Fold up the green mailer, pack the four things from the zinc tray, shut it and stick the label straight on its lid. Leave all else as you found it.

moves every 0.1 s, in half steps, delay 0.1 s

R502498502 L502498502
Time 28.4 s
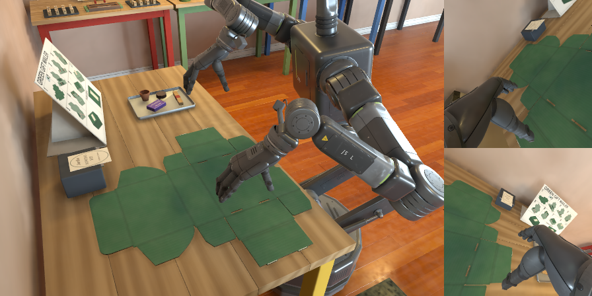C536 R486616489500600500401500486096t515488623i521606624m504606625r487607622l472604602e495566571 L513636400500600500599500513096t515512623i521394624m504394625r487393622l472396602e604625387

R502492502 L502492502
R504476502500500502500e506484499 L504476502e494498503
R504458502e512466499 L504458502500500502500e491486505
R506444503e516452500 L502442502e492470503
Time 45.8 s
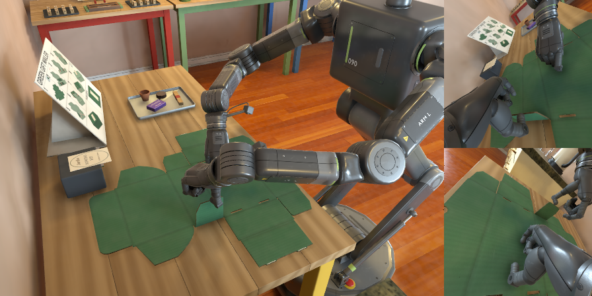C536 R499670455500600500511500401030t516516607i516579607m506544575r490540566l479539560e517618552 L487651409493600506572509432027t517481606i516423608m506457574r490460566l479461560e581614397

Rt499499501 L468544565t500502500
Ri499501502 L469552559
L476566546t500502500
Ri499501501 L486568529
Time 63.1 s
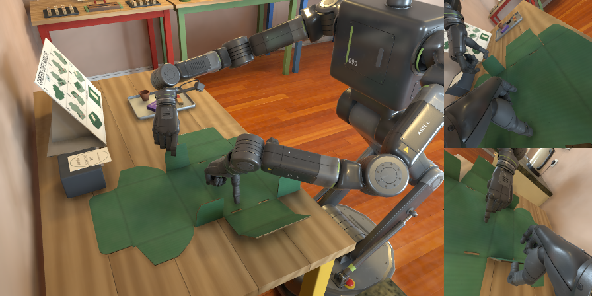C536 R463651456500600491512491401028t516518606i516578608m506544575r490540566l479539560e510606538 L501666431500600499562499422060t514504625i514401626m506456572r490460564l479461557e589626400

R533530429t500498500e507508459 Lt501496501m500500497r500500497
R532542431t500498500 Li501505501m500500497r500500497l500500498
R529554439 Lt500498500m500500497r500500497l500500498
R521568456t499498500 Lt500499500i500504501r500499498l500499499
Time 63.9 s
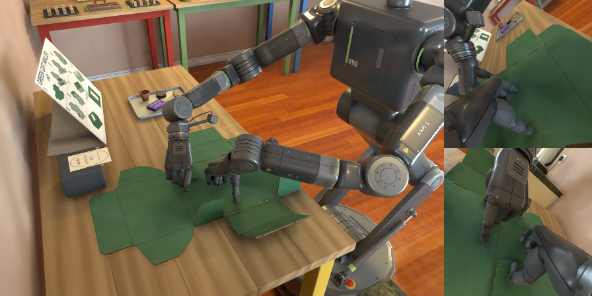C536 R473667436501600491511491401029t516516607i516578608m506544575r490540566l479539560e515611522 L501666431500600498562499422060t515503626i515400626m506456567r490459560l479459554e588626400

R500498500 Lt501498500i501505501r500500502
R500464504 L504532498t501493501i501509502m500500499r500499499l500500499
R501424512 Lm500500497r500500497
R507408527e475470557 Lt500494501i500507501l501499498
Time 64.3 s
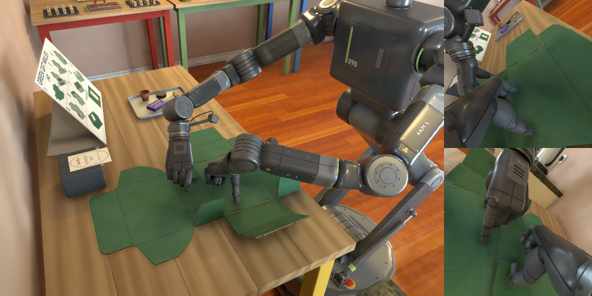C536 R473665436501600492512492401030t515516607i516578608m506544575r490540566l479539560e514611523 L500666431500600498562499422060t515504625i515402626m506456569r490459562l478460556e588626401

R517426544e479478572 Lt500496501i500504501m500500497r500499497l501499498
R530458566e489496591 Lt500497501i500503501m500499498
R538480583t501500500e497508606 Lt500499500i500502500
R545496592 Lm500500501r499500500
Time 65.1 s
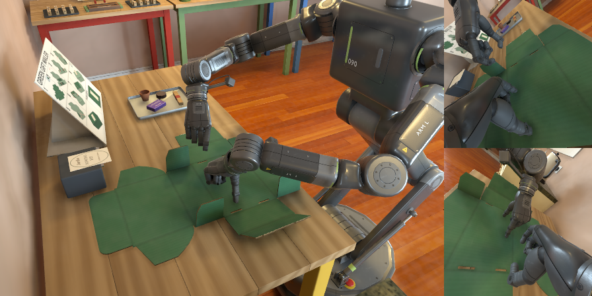C536 R486649464500600491511491401030t516516607i516578608m506544575r490540566l479539560e513609560 L500666432500600498562499422058t514503625i514404626m506456566r490458558l479459553e588626401

R547504594 Lt501501500i501500500m500500502r500500502l500500502
R546516588 Li501500500m500501503r500501503l500501502
R545532580 Lt500502500i500499500m500501504r500501503l500501502
R544550566e538486565 Lt500502500l501501502
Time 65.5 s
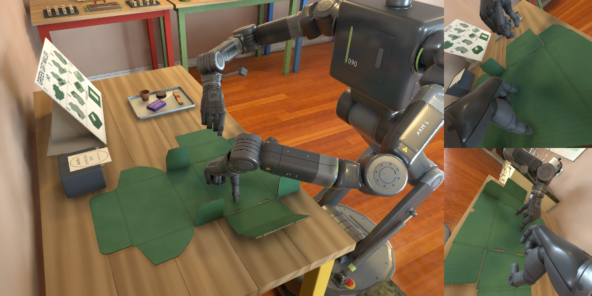C536 R496650483500600491511491401030t516516607i516578608m506544575r490540566l479539560e521607581 L500666432500600498562499422058t515503625i515403626m506456566r490458559l478459554e588626401

R544566556e536490555 Li500498500m500500503r500500502l501501502
R537572543 Lt501499500i501502500
R528570532 Lt501495501i501507502m500499499r500500499l500500499
R518554516 Lt501494501i501508502m500500497r500500497l500499498
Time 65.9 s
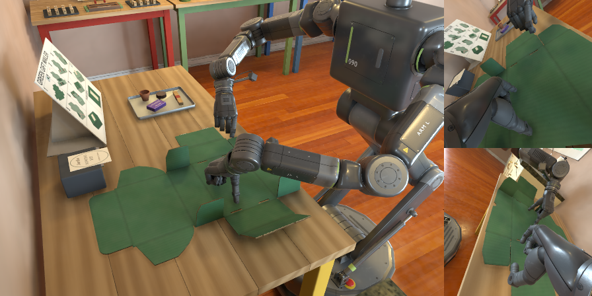C536 R505662495500600491512491401030t516516607i516578608m506544575r490540566l479539560e528605593 L501666431500600498562499422059t514503625i514402626m506457570r490459562l479461556e588626400

R508538501 Li501507502
R505520489 Lt501496500i501505501m500500497r500499497l501499498
R506506481 Lt501497500m500500497l500499498
R504494484 Lt501498500i501504501m500499498
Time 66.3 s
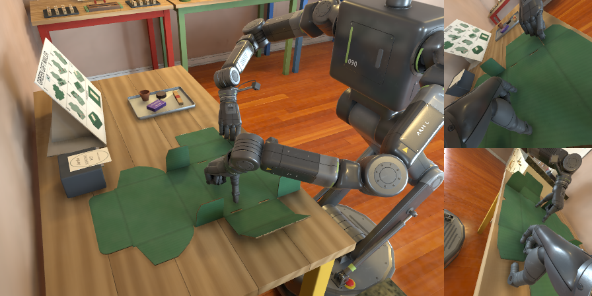C536 R508670497500600491512491401030t515516607i516578608m506544575r490540566l479539560e530607594 L501666432500600498562498422057t515502626i514403626m506456567r490459559l479460554e588626400

R501486490t501500500 Lt500499500i501502500
R501474492 Lt500501500i501500500m500500501r500500501l500500501
R501464488 Lt500502500i501499500m500500503r500501502l501501502
R506456483 Lt500502500i501498500m500501504r500501503l501501503
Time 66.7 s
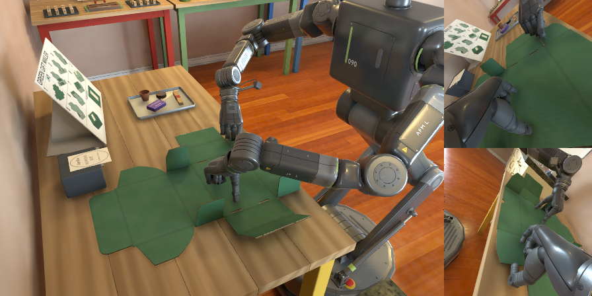C536 R509668495501600491512491401031t515515607i516578608m506544575r490540566l479539560e530607593 L500666432500600498562499422058t515502625i514404626m506456565r490458558l478459552e588626401

R509454477t502502499 Lt500502500m500500504r500501503
R514454467 Lr500500503l500501502
R517456458t502503499 Lt501500500i501501500
R522464450t502503499 Lt501497500i501505501r499500500
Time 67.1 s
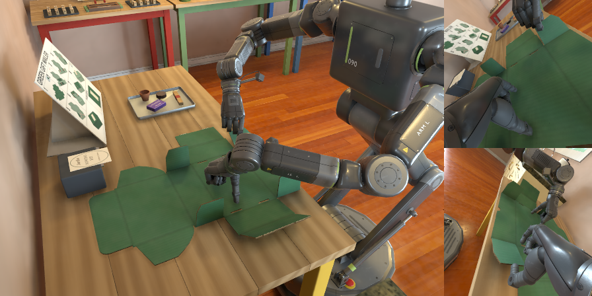C536 R511659492500600492512492401031t515515607i516578608m506544575r490540566l479539560e528605592 L501666431500600498562499422059t515503626i514401626m506456569r490459561l479460556e588626400

R525474445 Lt501495501i501507502m500500497r499500497l500499498
R528488439 L504534497491500489500t501497501i501506502l501499498
R530502437 Lt500499500i501504501m500500497l501499498
R530516433 Lt500501500i501503501r500499499
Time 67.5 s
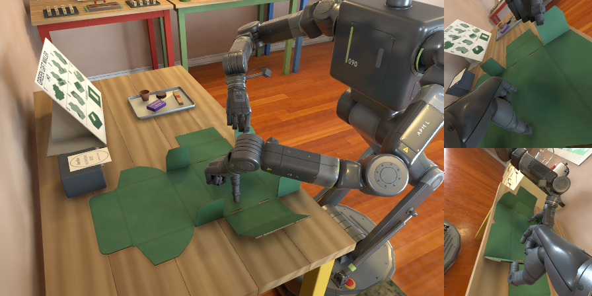C536 R515651482500600492512492401028t517518606i516578608m506544575r490540566l479539560e524607585 L501666431500600498562499422058t515502626i514401626m506456568r490459560l478460555e588626400

R532530431t500498501e487534442 Lt500497500i501506501
R530540433 Lm500500499r500499499l500499499
R528552439 Lm500500498r500499498
R522570454t500499500 Lt500499500i500505501
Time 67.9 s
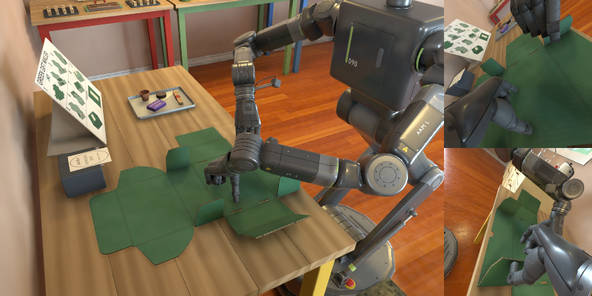C536 R522656469501600492512492401029t517517607i516578608m506544575r490540566l479539560e521614574 L501666431500600498562498422058t515501626i515401626m506456566r490458559l479459554e588626401

R514572469 Lt500501500i500503501m500499500r500500499
R504546486t499499500 Lt500502500i500502501m500500502r500501501l501501501
R499516494 Lt500503500m500500503r500501502l501501502
R498508498 Li501501500m500501503r500501503l501501503
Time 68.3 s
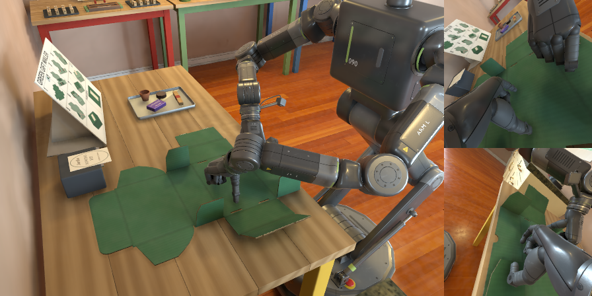C536 R525667462500600491512491401029t516516607i516578608m506544575r490540566l479539560e523621567 L501666431500600498562498422058t515502626i514401626m506455565r490458558l478459553e588626401

R496504498 Li501502501m500501503r500501503
Rt500499500 Lt501497500i502505501m500500501r500500501l500500501
Lt500494501i501508502m500499498r500499498l500499498
Rt500499500 Lt500494501m500500497r500500497
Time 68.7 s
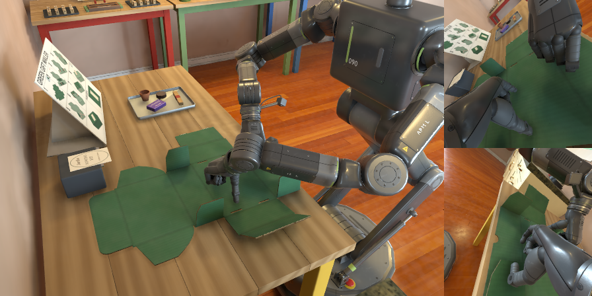C536 R526667462500600492512492401030t516516607i516578608m506544575r490540566l479539560e523621567 L501666431500600498562498422058t515502626i514401626m506457569r490459561l479460556e588626401

Lt500497501i501507502m500500497r500499497
Lt500499500i501505501m500500498r500499498l500500498
R496482502 Li501504501l500500499
R493442505 Lt500496500i501507501
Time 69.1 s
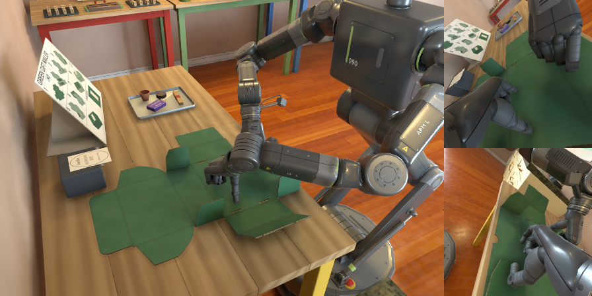C536 R526667462500600492512492401030t516516607i516578608m506544575r490540566l479539560e523621567 L501666431500600498562498422057t515501626i514402626m506456566r490458558l478459553e588626401

R484414512 Lm500499499r500500499l500500499
R475414523 Lt500497501i501504501
R457438537t500501500 Lt501500500i501502500l501500500
R440462549 Lt501501500i501500500m500501501r500500501l501500501
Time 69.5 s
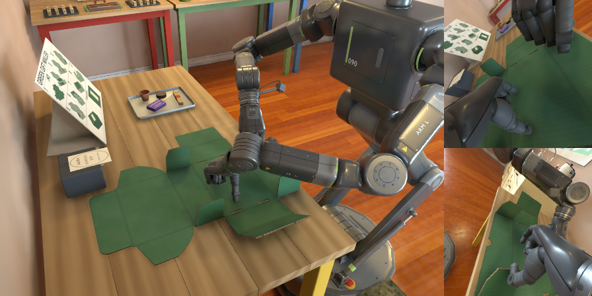C536 R523654465500600491511491401030t516515607i516578608m506544575r490540566l479539560e520615570 L500666432500600498562498422057t515501626i514403626m506455564r490458557l478459552e588626401

R426482560 Li500502501m500501502r500501502l501500502
R417490567 Lt500499500i501502501
R415496568 Lt500501500i501502500
R413498568 Li501502501m500500501r500500501
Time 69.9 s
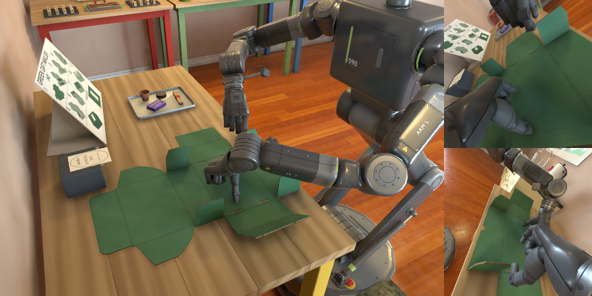C536 R510648477501600491512491401030t516516607i516578608m506544575r490540566l479539560e521608579 L501666431500600498562498422057t515501626i514402626m506456566r490459559l479459553e588626401

R415504566 Lt500502500m500500502l500501501
R418510563 Lr500500501
R423524557 Lt500499500i500504501
R423538553 Lt500496501i500507502m500500499r499500499l500500499
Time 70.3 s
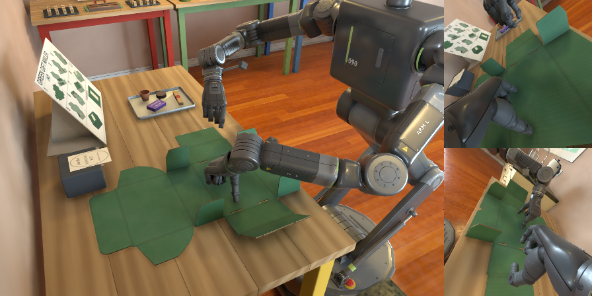C536 R494648490501600491512491401030t516516607i516578608m506544575r490540566l479539560e523604586 L501666431500600498562498422058t515502626i515401626m506456568r490459560l478460554e588626401

R426554549 Lt500495501i500509502m500500497r499499498l500499498
R428564542e496514485 Li501508502r500499497
R435568537 Lt501495501i501509502m500500497l501499498
R446564528 Lt501494501i501509502m500499498r500499498l500499498
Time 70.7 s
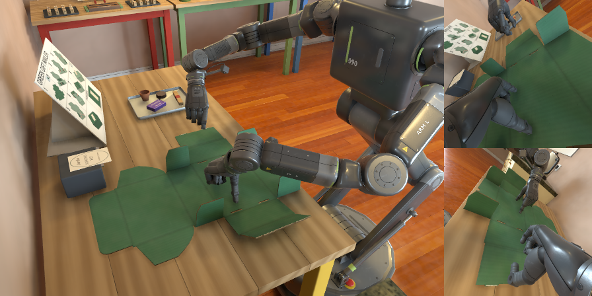C536 R479658501501600491512491401030t516516607i516578608m506544575r490540566l479539560e523606585 L501666432500600498562498422057t514501626i514402626m506456566r490458558l478459553e588626401

R462554518 Lm500499498
R479542508
R495526495
R504512484
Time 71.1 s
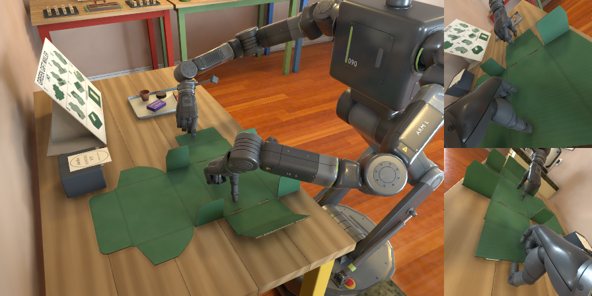C536 R471669506501600491512491401030t516516607i516578608m506544575r490540566l479539560e523611581 L500666432500600498562498422056t515500626i514402626m506455563r490457556l478458551e588626401

R506494481 Lt500496500
R506480485 L507534495t500497500i501507501
R504462486
R506452485t501501499 Lt500499500i501505501
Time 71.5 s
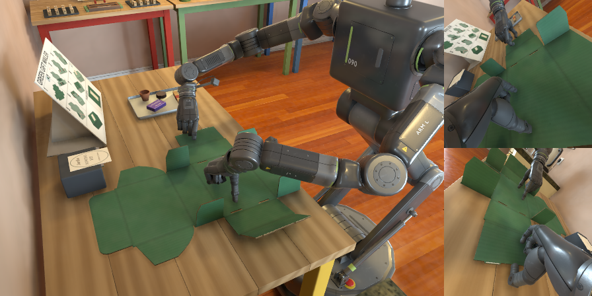C536 R472669504500600492512492401031t515515608i516578608m506544575r490540566l479539560e522611580 L500666432500600498562498422056t515499626i514403626m506455563r490457556l478458551e588626401

R509448477 Lt500502500i501503501m500500501
R512448471t502502498 Lt501504500i501501501m500501502r500501502l501501502
R516450464 Lt501505499i501500500m500501503r500501503l501501503
R519456460t502503498 Lt500505499m500501504r500501504l501501503
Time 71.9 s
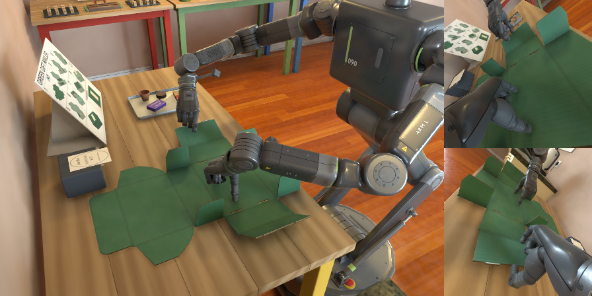C536 R473659501500600492512492401032t515514608i516578608m506544575r490540566l479539560e521608581 L500666432500600498562498422056t515499626i514402626m506455564r490457557l478458551e588626401

R506480483 Lt500499500i501504501
R482518532e505496511 Li501505501m500500501r500500499
R467556560t500499500e510504513 Li500504501m500500498l500500499
R474586549t499498501
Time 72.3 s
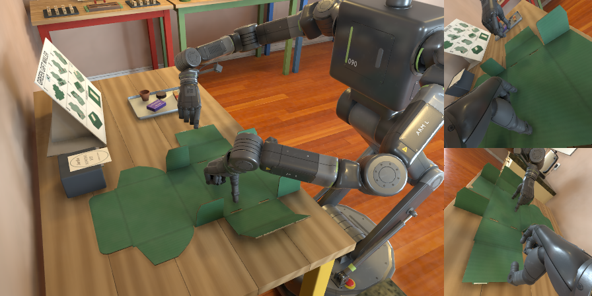C536 R474655499501600491512491401028t517518606i516578608m506544575r490540566l479539560e521606581 L500666432500600498562498422057t515501626i515402626m506456568r490458560l479459554e588626401

R492582513 Lt500499500
R504548484 Li501503501
R509510475 Li501502501
R509480477 Lt501500500m500500501
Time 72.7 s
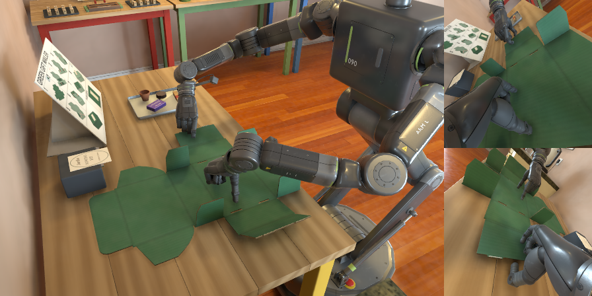C536 R471669505501600491512491401030t516516607i516578608m506544575r490540566l479539560e522611580 L500666432500600498562498422057t515501626i514403626m506456565r490458558l478459553e588626401

R506460481 Lt500501500i500502501r500500501l501500501
R509448479t501501499 Lt500502500m500500502
R507444479t501501499 Li501501500m500500502r500500502
R509440475 Lm500500502l500500501
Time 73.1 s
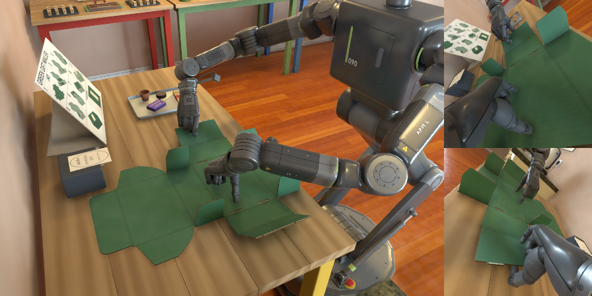C536 R473663501501600491512491401030t516516607i516578608m506544575r490540566l479539560e522609581 L501666431500600498562498422058t515501626i514401626m506456566r490458559l479459554e588626401

R514440467 Lt501500500i501504501
R517440462 Lt500501500i500503501
R519442456496500498500 Lt500502500i500502501
R520442452488500497500e491488495 Lt500503499i500501500m500500501r500501501l501501501
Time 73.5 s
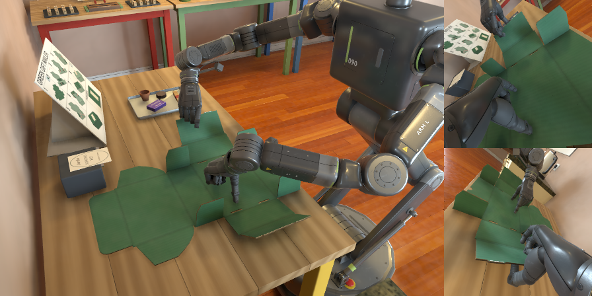C536 R476651495500600491512491401029t516516607i516578608m506544575r490540566l479539560e520606580 L501666431500600498562499422058t515502626i515401626m506456568r490458560l478459555e588626401

R524448451482500498500t499500500 Lt500501500i501503501
R528452449478500497500 Lt500496501i501507502m500500499
R531458443474500497500 Lt500493501i501509502m500500497r500499498l500499498
R533466440472500495500 Lr500500497
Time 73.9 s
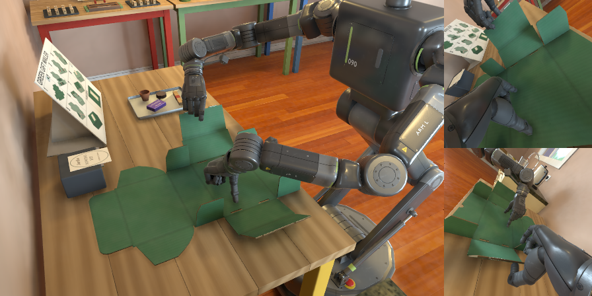C536 R481640486502598481512481403030t515516607i516578608m506544575r490540566l479539560e519604580 L500666432500600498562498422058t515502626i514402626m506456569r490459561l479461556e588626401

R536474438470500494500t501500500 Lm500500497
R538482436466500496500 Lm500500497r500499497l500499498
R538492436466500496500 Lt501497500i501508501l500499498
R540502434466500496500e516544484 Lt501498500i501506501m500499498
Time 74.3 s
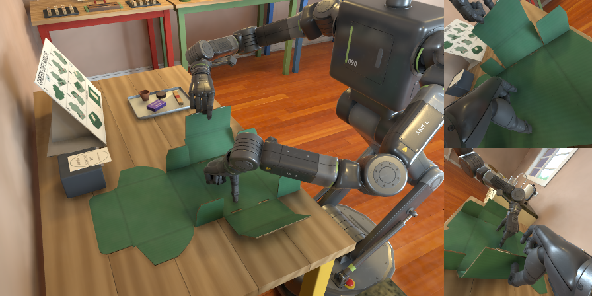C536 R489633473504592461511460409030t515516607i516578608m506544575r490540566l479539560e520609578 L500666432500600498562498422056t515500626i514402626m506456565r490459558l478459553e588626401

R540510434466500496500t501500500e521550480 Lt501500500i501505501m500499500
R538520436464500496500e527562473 Lt500502500i500503501m500500501r499500501l501500500
R535526440466500496500 Lt500504500i500502501m500500503r500500502l501501502
R531530447470500496500 Lt500504499i500501500m500501504r500501503
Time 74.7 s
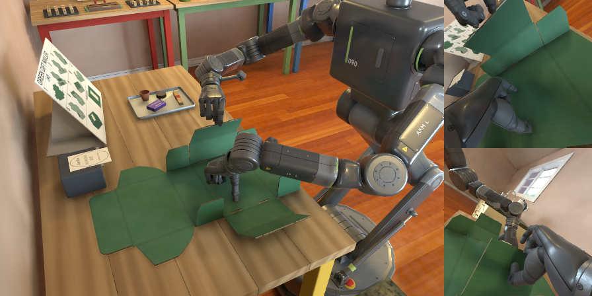C536 R497634459507580440510439421029t516516607i516578608m506544575r490540566l479539560e524619574 L500666431500600498562498422056t515500626i515401626m506455564r490458557l478458552e588626401

R528532453476500497500 Lt500505499m500501504r500501503l500501503
R521532460484500498500 Lt500501500i501503501
R516508472498500498500 Lm500500501
R509458489514500500500
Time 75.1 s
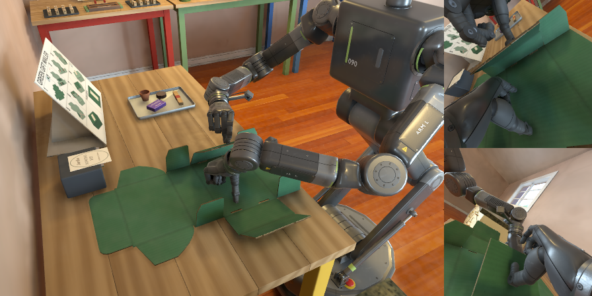C536 R503640449509568427509427432029t516516607i516578608m506544575r490540566l479539560e531632567 L500666432501600498562498422059t515503625i514402626m506457568r490459560l478460555e588626401

R503422506526500503500 Lt501497500i501505501m500499499r500500499l501500499
R502420516532500504500t500499500e432394528 Lt501495501i501509502m500499498r500499498l501499498
R504432521534500504500 Lt500494501m500500497r500499497
R505438523536500504500 Lt500497501i500508502m500500497l500499498
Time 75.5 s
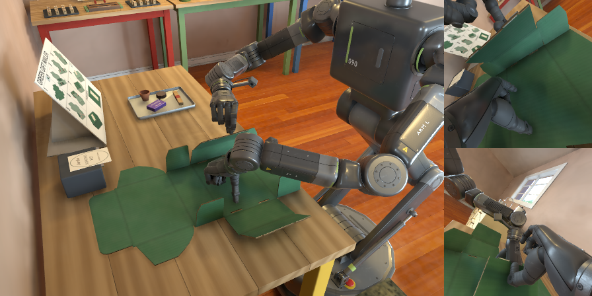C536 R505629450508578438510437423030t516516607i516578608m506544575r490540566l479539560e521618570 L501666431500600498562498422058t515501626i515401626m506456567r490459560l479460554e588626401

R504452519528500503500 Lt500499500i500505501r500499498
R501474510514502500500 Lr500500499
R498496502504500498500 Lt500496501i501508502
Li501508502m500499499r500500499l500500499
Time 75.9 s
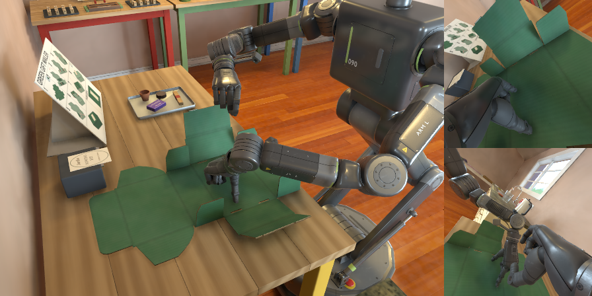C536 R506620454505588453511453413030t516516607i516578608m506544575r490540566l479539560e515605571 L500666432501600498562498422058t515502626i514402626m506456565r490458557l478459552e588626401

Li501506502
R498500498 Li501508502
Lt501494501m500500499
R498502498 Li501509502r499499499
R498502496
hold
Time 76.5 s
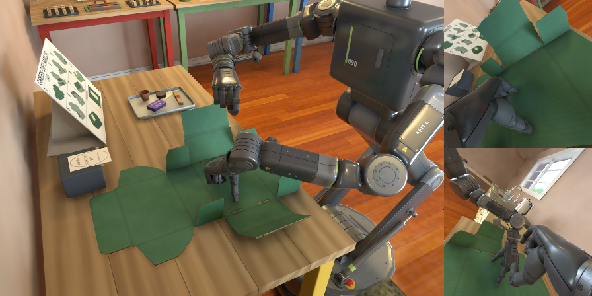C536 R506620454506588453511453413030t516516607i516578608m506544575r490540566l479539560e515606571 L500666432500600498562498422057t515500626i514402626m506455563r490457556l478459551e588626401

Li501509502
Lt500496500
Lt500497500i501508502
R500504500502504500500
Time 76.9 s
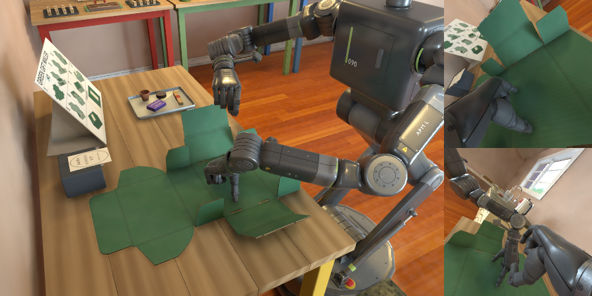C536 R507620454506588453511453413030t516516607i516578608m506544575r490540566l479539560e515606571 L500666431500600498562498422056t515500626i514402626m506455563r489457556l478459551e588626401

R514514504506514497500 Lt500499500i501506501
R527526509511526495500 Lt500501500i500504501m500500501r500500501
R537534512515534494500 Lt500502500i500502501m500501502r500501502l501500501
R537534512515536494500 Lt500503499i501500500m500501503r500501503l501501502
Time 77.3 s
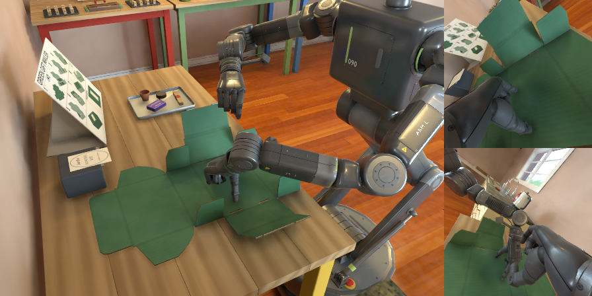C536 R510623456502590457499457410030t516516607i516578608m506544575r490540566l479539560e516605573 L500666432501600498562498422057t515501626i514402626m506455563r489457556l478459551e588626401

R537534511513536493500 Lm500501504r500501503l501501503
R535534510513536495500 Lt500501500i501504501
R535534512515536496500 Lt500501500i500504501
R533532512515536494500 Lt500502500i500503501m500500501r500500501
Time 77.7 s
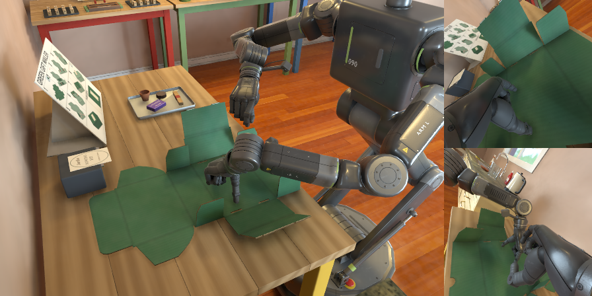C536 R518631459496594466475466409030t516516607i516578608m506544575r490540566l479539560e518609574 L501666431500600498562498422059t515502626i515400625m506456567r490458560l479460554e588626400

R533534512515536494500 Li500502501m500500501r500501502l500500501
R533536512515536494500 Lt501503499i501501500m500500502l500501502
R533534512515536494500 Lt501501500i501503501m500500502r500501502
R535536512515536494500 Lt501497500i501506501m501500500r500500499l501500500
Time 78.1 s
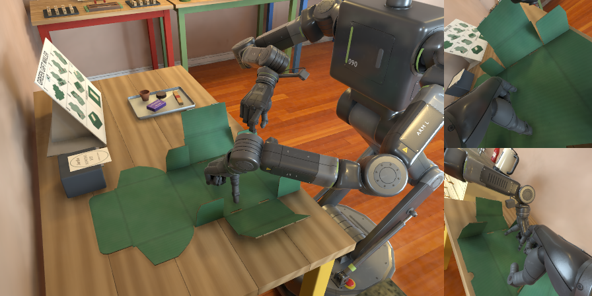C536 R525637462493597477451477416030t516516607i516578608m506544575r490540566l479539560e520617568 L501666431500600498562498422059t515503625i514401626m506456569r490459562l478460556e588626401

R533534512515536496500e510536449 Li501505501m500500498r500499498l501499498
R533536512515534496500e512536447 Lt500498500m500500497
R531538512513534493500e516538450 Li501505501r500499498
R527548511513530493500e523540458 Lt500501500i501504501r500500499
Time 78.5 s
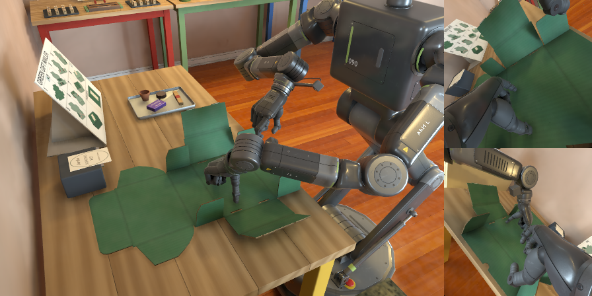C536 R533644465492599488431486429030t516516607i516578608m506544575r490540566l479539560e522625558 L501666431500600498562498422059t515502625i514400625m506456567r490458560l479460554e588626401

R515566506508520497500e526534485 Lt500502500i501503501m500500501r500500501l500500501
R508588503506510499500e531530512 Lt500503500i500502501m500500502r500501502
R498594500e529524526 Lm500500503l500501502
R492586499e523516525 Lt500503499m500500503r500501502
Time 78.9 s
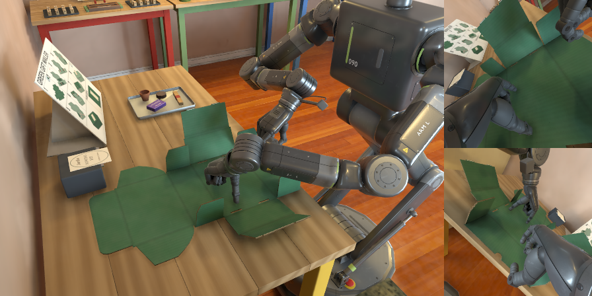C536 R536659467493600495422491438030t516516607i516578608m506544575r490540566l479539560e527632555 L501666431500600498562498422060t515503626i514400625m506456568r490459561l478460555e588626401

R490564497 Lt501501500i501503501l501501502
R488540497 Lt501496501i501507502m500500501l501500500
R485518492 L506532499i501508502m500500497r500499498l501499498
R481506492 L510532499r500500497
